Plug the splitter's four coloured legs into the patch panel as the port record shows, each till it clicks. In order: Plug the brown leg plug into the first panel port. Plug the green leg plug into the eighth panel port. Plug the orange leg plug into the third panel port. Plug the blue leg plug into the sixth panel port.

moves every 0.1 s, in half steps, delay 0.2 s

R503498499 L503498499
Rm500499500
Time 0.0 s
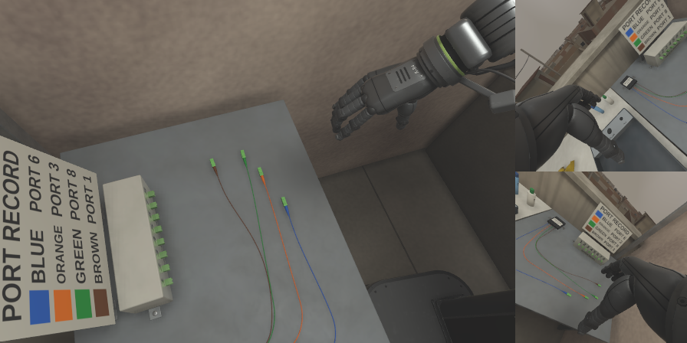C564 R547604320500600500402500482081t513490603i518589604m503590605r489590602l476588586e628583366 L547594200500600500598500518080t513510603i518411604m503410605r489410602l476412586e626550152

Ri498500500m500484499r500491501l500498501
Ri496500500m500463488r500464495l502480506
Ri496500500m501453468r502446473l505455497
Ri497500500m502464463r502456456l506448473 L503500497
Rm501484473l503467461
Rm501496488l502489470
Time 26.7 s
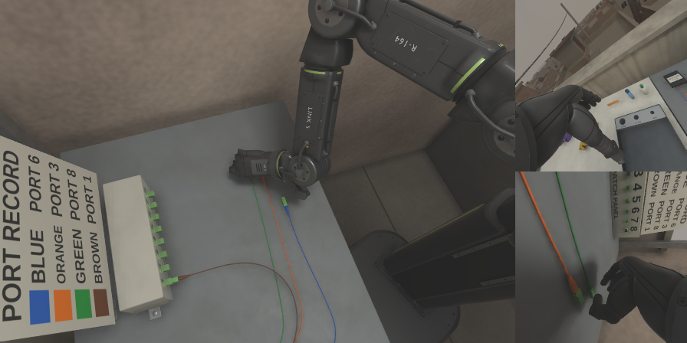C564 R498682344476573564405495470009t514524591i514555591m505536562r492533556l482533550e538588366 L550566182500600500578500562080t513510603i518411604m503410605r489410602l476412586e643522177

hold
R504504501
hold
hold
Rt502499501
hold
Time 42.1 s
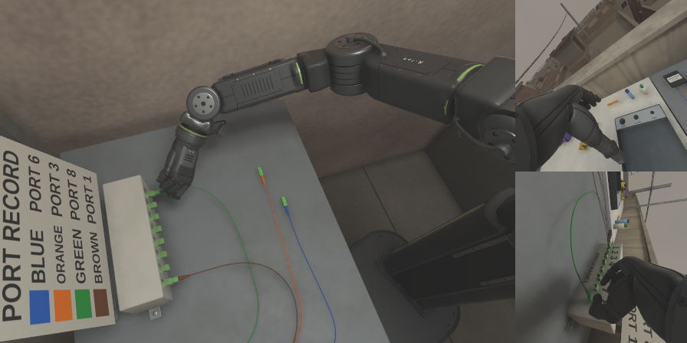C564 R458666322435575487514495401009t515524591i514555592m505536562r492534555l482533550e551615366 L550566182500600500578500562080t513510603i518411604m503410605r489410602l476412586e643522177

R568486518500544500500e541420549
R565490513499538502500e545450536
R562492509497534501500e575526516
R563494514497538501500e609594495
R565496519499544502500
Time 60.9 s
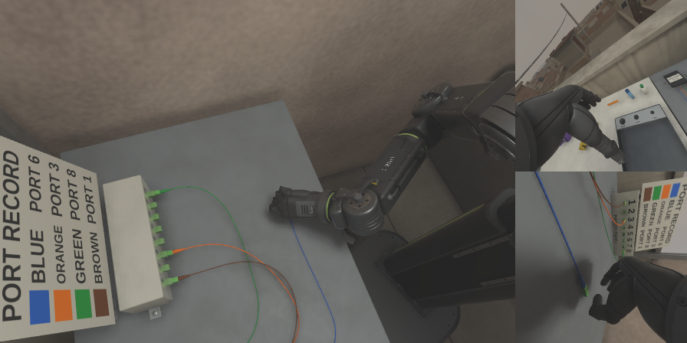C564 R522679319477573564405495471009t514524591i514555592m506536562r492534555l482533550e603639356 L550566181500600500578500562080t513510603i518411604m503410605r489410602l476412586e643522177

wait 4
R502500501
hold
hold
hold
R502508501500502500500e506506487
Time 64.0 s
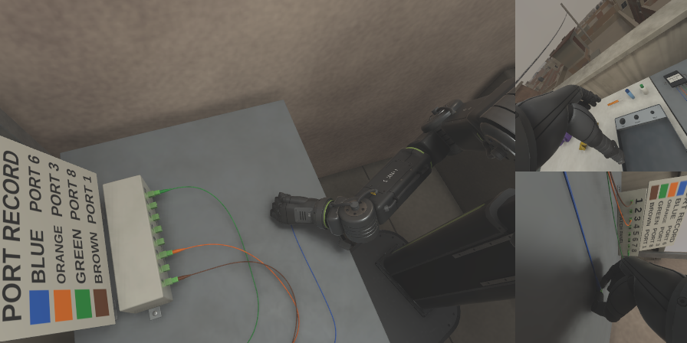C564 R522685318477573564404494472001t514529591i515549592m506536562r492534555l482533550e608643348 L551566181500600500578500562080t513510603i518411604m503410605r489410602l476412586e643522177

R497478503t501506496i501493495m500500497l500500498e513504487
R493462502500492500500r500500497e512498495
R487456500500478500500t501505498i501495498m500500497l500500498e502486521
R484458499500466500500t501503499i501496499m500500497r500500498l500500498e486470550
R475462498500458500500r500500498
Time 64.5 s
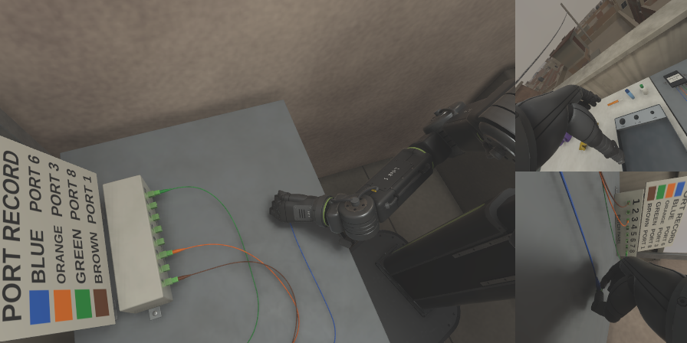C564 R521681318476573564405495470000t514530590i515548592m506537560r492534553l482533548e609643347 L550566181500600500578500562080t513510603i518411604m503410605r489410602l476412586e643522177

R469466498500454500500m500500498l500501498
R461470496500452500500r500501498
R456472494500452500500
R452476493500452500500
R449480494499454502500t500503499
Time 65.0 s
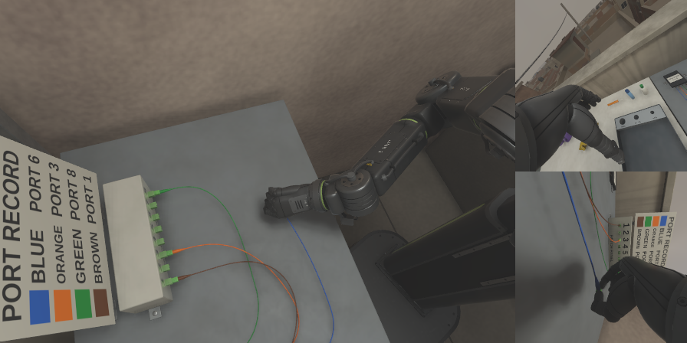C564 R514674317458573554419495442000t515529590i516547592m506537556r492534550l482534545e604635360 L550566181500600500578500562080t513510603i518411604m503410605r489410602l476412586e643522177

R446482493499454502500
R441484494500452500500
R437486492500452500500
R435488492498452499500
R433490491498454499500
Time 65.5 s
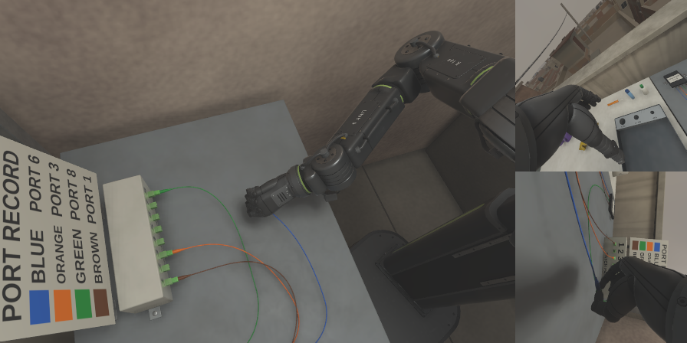C564 R501670316442573536443496418000t514529591i516547592m506537556r492535550l482534545e589622373 L550566181500600500578500562080t513510603i518411604m503410605r489410602l476412586e643522177

R433494491498454499500
R433496491500452500500
R432498491499452502500
R432500489499452502500
R432502489499454502500
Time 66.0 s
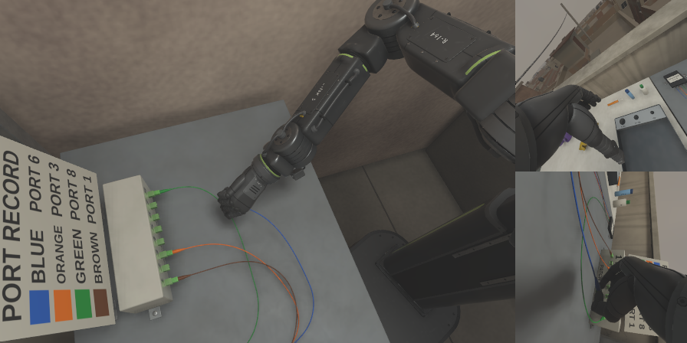C564 R486669313433573514475495403000t514529591i516547592m506537556r492535550l482534545e568605378 L550566182500600500578500562080t513510603i518411604m503410605r489410602l476412586e643522177

R435504487500454500500
R443506488500458500500
R454502492500464500500e430472457
R463500497500472500500e449488463
R468500500500476500500
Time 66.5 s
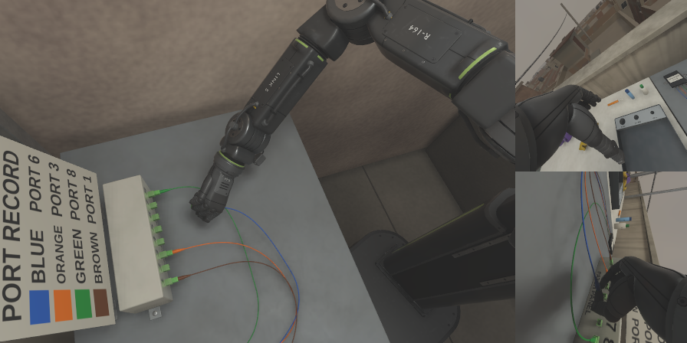C564 R472671310432573491508495400000t514529591i516547592m506537556r492535550l482534545e546592372 L550566182500600500578500562080t513510603i518411604m503410605r489410602l476412586e643522177

R466500500500476500500
R463506497500474500500
R461512490502476501500
R459516485
R467512485503494499500
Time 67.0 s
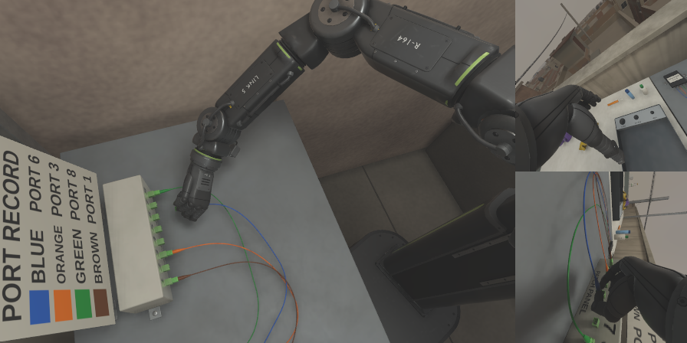C564 R464672309435573478527494404000t514529591i516547592m506537556r492535550l482534545e539594366 L550566182500600500578500562080t513510603i518411604m503410605r489410602l476412586e643522177

R480506489
R493500496500500500500
hold
hold
hold
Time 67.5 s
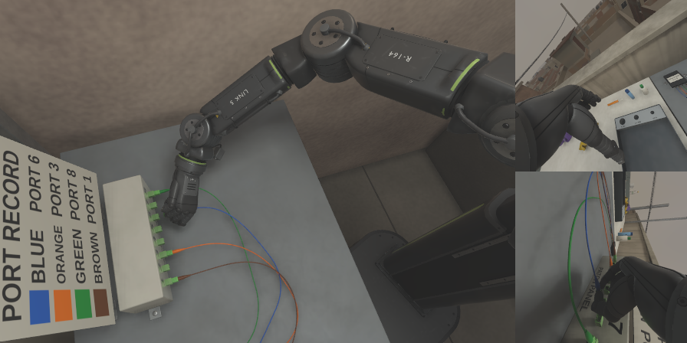C564 R458674307437573475531495405000t514529591i516547592m506537556r492535550l482534545e537603361 L550566181500600500578500562080t513510603i518411604m503410605r489410602l476412586e643522177

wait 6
R504496499
hold
hold
hold
hold
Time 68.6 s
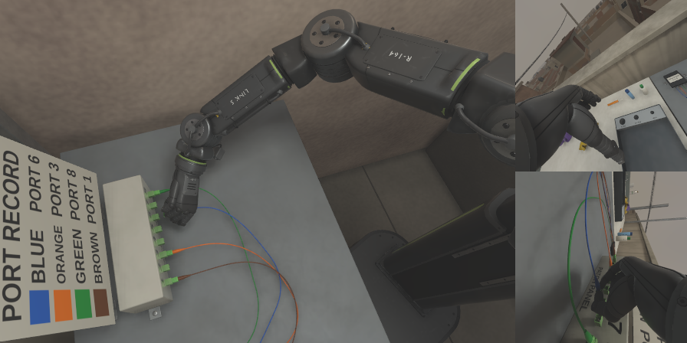C564 R459674307436573475531495405000t514529591i516547592m506537556r492535550l482534545e537603361 L550566182500600500578500562080t513510603i518411604m503410605r489410602l476412586e643522177

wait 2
R503496499501496498500
R499494497501494498500
R497494497499494497500
R495496496499496497500
R493496496
R493496496500498500500
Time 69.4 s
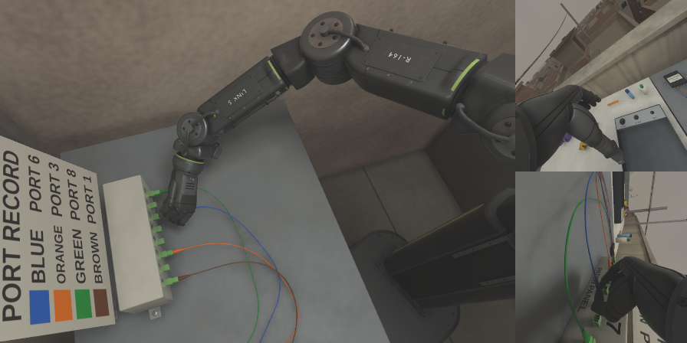C564 R458673306438574473533494406000t514529591i516547592m506537556r492535550l482534545e536603360 L550566182500600500578500562080t513510603i518411604m503410605r489410602l476412586e643522177

R494498498
R494498498
R494498498
hold
R499498497
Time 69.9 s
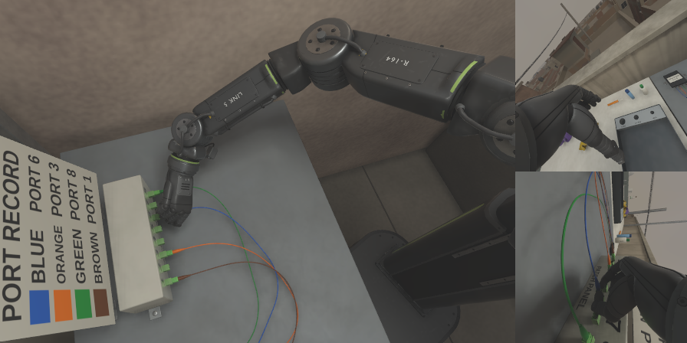C564 R456673306439574473535494406000t514529591i516547592m506537556r492535550l482534545e535605358 L550566182500600500578500562080t513510603i518411604m503410605r489410602l476412586e643522177

Ri501496497
Rt500504498i501495496m500501499r500501499
Rt500505498m500501498l500500499
Rt500506498i501494497r499501498
Rm500500498l500501498
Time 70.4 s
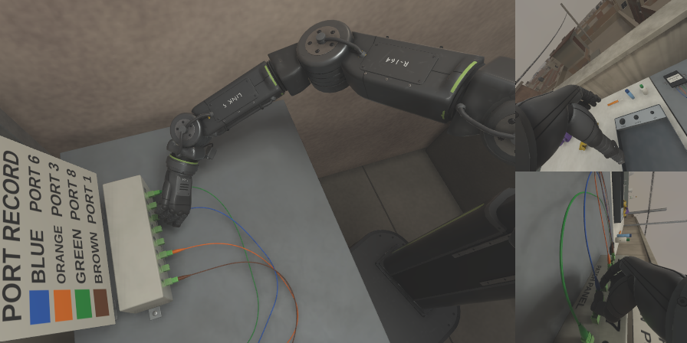C564 R456673306439574473535494406000t515529590i516547591m506537556r492535549l482534545e535606357 L550566182500600500578500562080t513510603i518411604m503410605r489410602l476412586e643522177

R499498497t501514493i502487492m499500500l501500500
R493498496t503522486i504480484r500500501
R489498494t504527480i505477478r500500501
R485498493i506476478m500500499r500500499l500500499
R483498494t504527479r500501499
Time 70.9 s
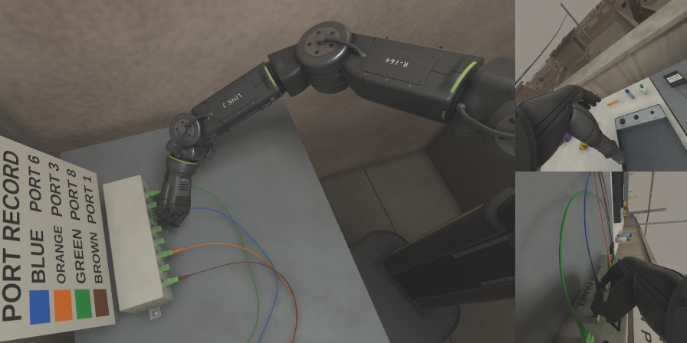C564 R455673305439574472535494406000t515529590i516547591m505538554r491535548l482534544e535606357 L550566182500600500578500562080t513510603i518411604m503410605r489410602l476412586e643522177

R481498494
R480498491
R480500491
R480500491
hold
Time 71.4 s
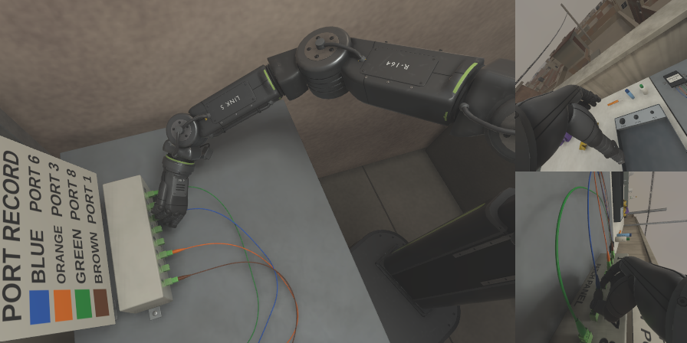C564 R454673305439574473535494406000t517530590i516548591m505538553r491536547l482534543e534607355 L551566182500600500578500562080t513510603i518411604m503410605r489410602l476412586e642522177

R489500494
R497500497
R503500499
R508500501
R509500499
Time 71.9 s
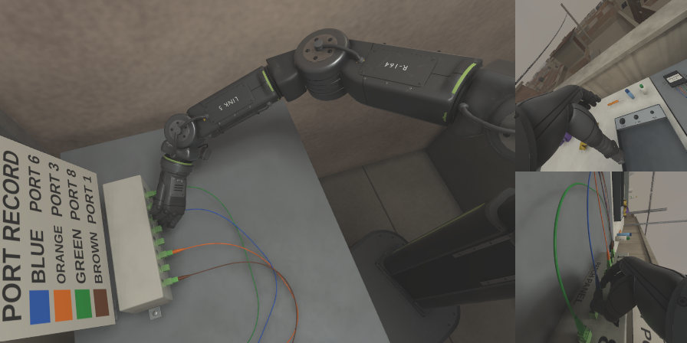C564 R453673305439574473535494406000t517530590i516548591m505537553r491536547l482534543e533608354 L551566182500600500578500563080t513510603i518411604m503410605r489410602l476412586e643522177

R509500499
hold
hold
hold
Rt501515491i503485491
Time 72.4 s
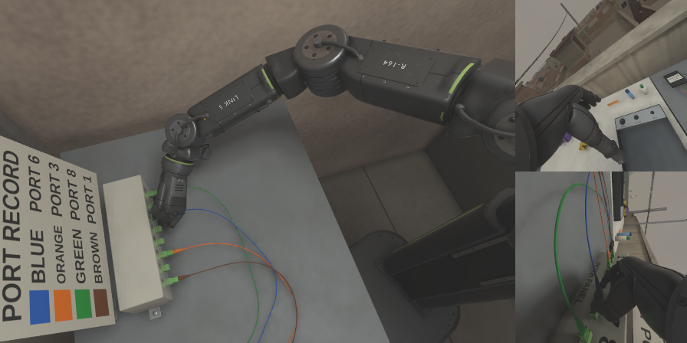C564 R453673305438574473534494406000t516531590i515548592m505537553r491536547l482534543e534607356 L550566182500600500578500563080t513510603i518411604m503410605r489410602l476412586e643522177

R505500497t501500500i500499500
Rt500499500i500501500
R503500499t501498500i500502500
Rt500498500i499503500
R503496499t500498499i499503499
R508486501t499492500i499508499m500499503r500498502l500500502
R515472505t499488501i499512500m500500505r500499503l500499503
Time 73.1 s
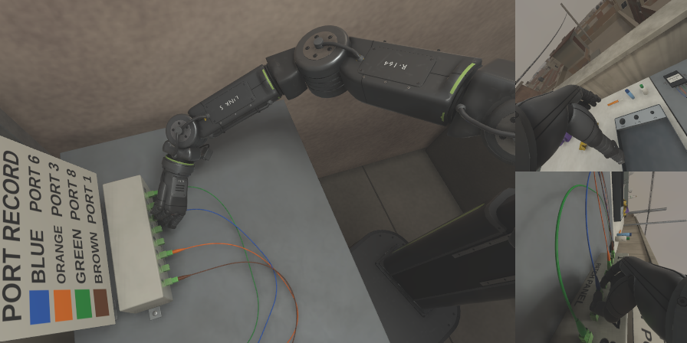C564 R454673305439574473535494406003t516528591i515549592m505537553r491536547l482534543e534607355 L550566182500600500578500562080t513510603i518411604m503410605r489410602l476412586e643522177

R524456510t498485501i498516500m500500505r500498505l500498505
R536444514t497485502i498515502m500500505r500500503
R551432517t498490502m500500504l501500503
R563424518m500500503r500500502l501500501
R576422518i500502501m500500502l501500501
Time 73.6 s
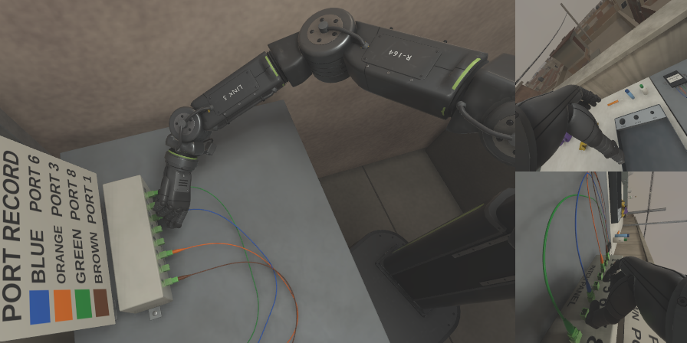C564 R456667306438574473534494406027t514512592i513567592m505537559r492534552l482533547e535600361 L550566182500600500578500562080t513510603i518411604m503410605r489410602l476412586e643522177

R582426518l500500502
R579434523r500500502l500500501
R571442527l500500501
R557454525
R546466519r500499501
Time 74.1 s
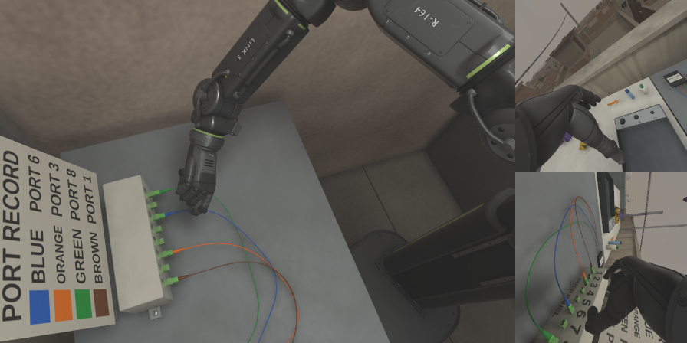C564 R471652310439574473535494406035t513507593i512572594m505537562r492534554l482533550e537568364 L550566181500600500578500563080t513510603i518411604m503410605r489410602l476412586e643522177

R528480511
R515490505
hold
hold
hold
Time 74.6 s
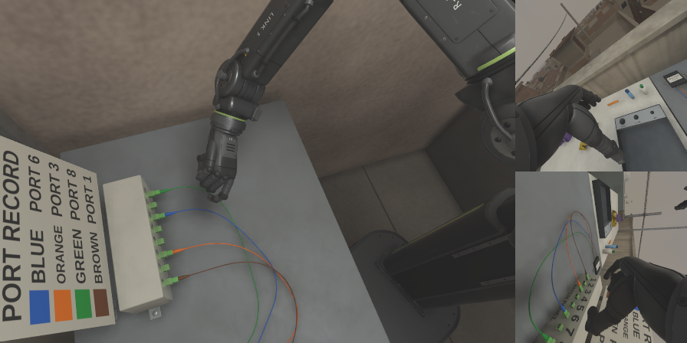C564 R479646313438574473534494406035t513507593i512572594m505537562r492533556l482533550e541558365 L550566182500600500578500562080t513510603i518411604m503410605r489410602l476412586e643522177

hold
hold
hold
hold
hold
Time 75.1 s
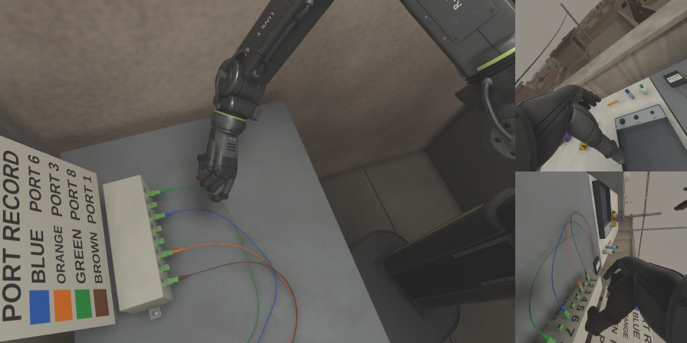C564 R480646314439574473534494406035t513507593i512572594m505537562r492533556l482533550e542557365 L550566182500600500578500562080t513510603i518411604m503410605r489410602l476412586e643522177

hold
hold
hold
hold
hold
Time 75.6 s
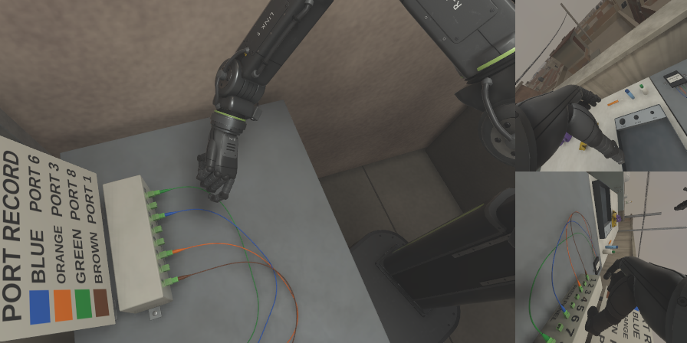C564 R480646313439574473535494406035t513507593i512572594m505537562r492533556l482533550e542557365 L550566182500600500578500562080t513510603i518411604m503410605r489410602l476412586e643522177

done
